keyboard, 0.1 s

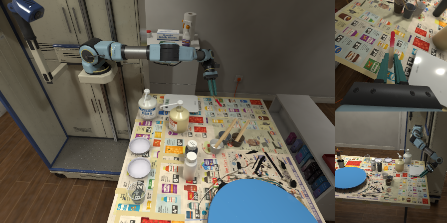R 294 689 965, 16 69 -70, -96 -7 -29, 13. Camera 764, 1 66 75, 100 -1 0

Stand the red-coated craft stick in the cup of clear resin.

> a9 r10 s18 q2 j4 x13
